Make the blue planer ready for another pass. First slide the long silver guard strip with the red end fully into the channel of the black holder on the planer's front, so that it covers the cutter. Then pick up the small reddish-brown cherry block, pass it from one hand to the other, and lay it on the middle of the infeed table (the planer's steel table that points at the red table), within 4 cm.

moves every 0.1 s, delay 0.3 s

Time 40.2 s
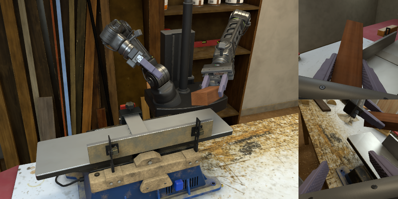C529 R512605486576555466493454411090e464584593 L553603442458528414417526549050e617569576

L502504518498517494500
L505504521499517494500
L506504523499517494500
L507505525498517494500
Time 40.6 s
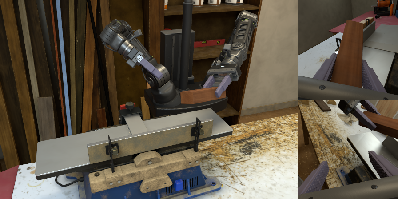C529 R512605486576555466493454411090e464584593 L553606448440532427436535568050e624570576

L508505527498517495500
L510504529499517495500
L511504531499517495500
L512504533499517495500
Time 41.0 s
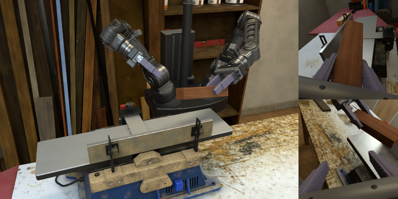C529 R512605486576555466493454411090e464584593 L556609459425537445460541582050e628571578

L512504533499517495500
L512503532499516494500
L511502529500514494500
L508501523500511496500
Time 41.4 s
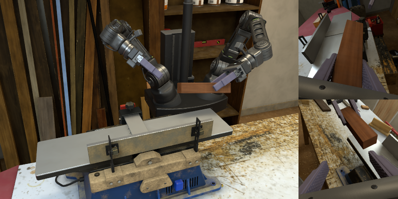C529 R512605486576555466493454411090e464584592 L561612473417543465487545588050e631571580

L506500516500508498500
L503499508500504499500
hold
hold
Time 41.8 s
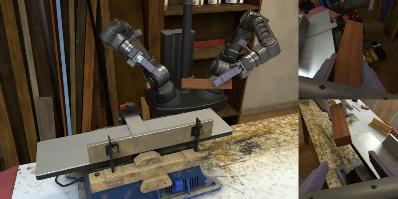C529 R512605486576555466493454411090e464584593 L565613483415550480506545589050e631571581

hold
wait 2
R511501503
R523503505500500499496
R534505507
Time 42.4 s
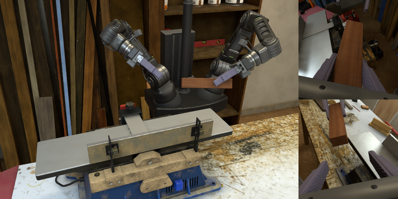C529 R512605486576555466493454411090e464584593 L565613484416550481507545589050e631571581

R542507507500500500489e500501502
R547508503 L501499501500500501500
R548509498500500499481
R544509496
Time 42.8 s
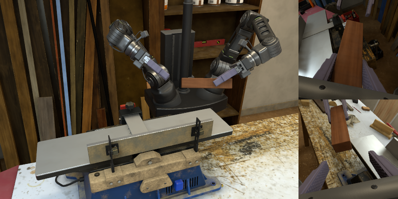C529 R524607488577555466493455411090e465584594 L565613484416550481507545589050e631571580

R538507495499500500494
R529505496
R521504498
R511501500
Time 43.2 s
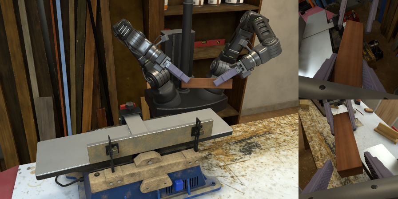C529 R544612486577555466493455411067e468580589 L565613483415550481507545589050e631571580

L500498502
hold
R500499501500500500472
hold
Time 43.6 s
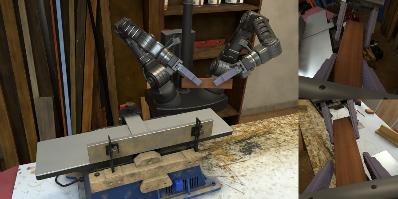C529 R552613485577555466493454411066e469579587 L566613484415550481507545589050e631571580

hold
hold
hold
hold
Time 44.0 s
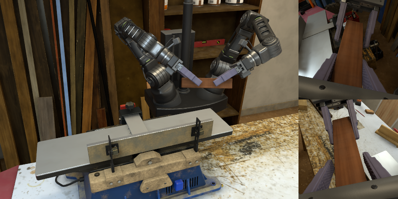C529 R552613485577555466493455411066e469579587 L565613484415550481507545589050e631571581

hold
hold
hold
hold
